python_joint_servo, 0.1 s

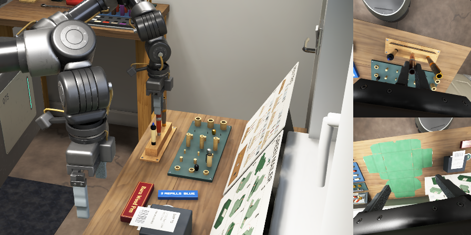R joints -20 146 30 92 -84 51 121, 457 -426 383, 0 0 -100, 0 100 0, 110. L joints 125 48 -124 122 -72 15 153, 446 337 134, 0 0 -100, 12 99 0, 15. Torso joints 672. Base. Camera 726 -1231 1022, -12 86 -50, 99 14 1
right.servo_j([-0.356, 2.555, 0.524, 1.603, -1.462, 0.890, 2.107])
right.gripper.move(0.110)
left.servo_j([2.174, 0.831, -2.165, 2.130, -1.250, 0.266, 2.674])
left.gripper.move(0.015)
torso.move(0.672)
base.move(0.000, 0.000, 0.000)

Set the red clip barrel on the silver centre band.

right.servo_j([-0.356, 2.557, 0.524, 1.602, -1.462, 0.891, 2.106])
left.servo_j([2.173, 0.830, -2.164, 2.131, -1.250, 0.267, 2.676])
left.gripper.move(0.000)
